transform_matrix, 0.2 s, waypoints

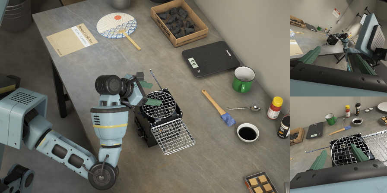R 393 -629 943, 55 -61 -57, -75 -67 0, 77. L 443 118 1080, -9 -99 -7, -91 5 41, 110. Camera -703 -961 2307, 61 20 -77, 35 -94 3
right matrix: 0.376 -0.747 0.549 0.393 -0.426 -0.665 -0.613 -0.629 0.823 -0.003 -0.568 0.943; gripper: 0.077
left matrix: 0.401 -0.912 -0.087 0.443 -0.099 0.051 -0.994 0.118 0.911 0.407 -0.070 1.080; gripper: 0.110

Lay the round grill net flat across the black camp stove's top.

right matrix: 0.376 -0.747 0.548 0.386 -0.427 -0.665 -0.613 -0.621 0.822 -0.003 -0.569 0.973; gripper: 0.104
